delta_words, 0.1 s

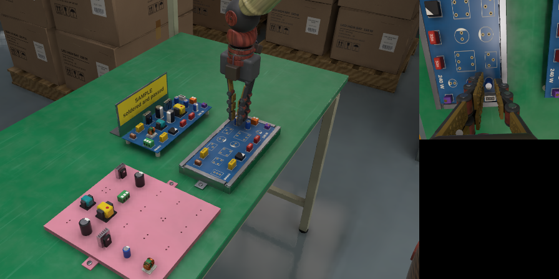R 82 602 924, 1 100 0, -84 0 54, 18. Camera 659, 1 60 80, 100 -1 0

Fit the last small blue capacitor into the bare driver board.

R up 2 away 1 open 9
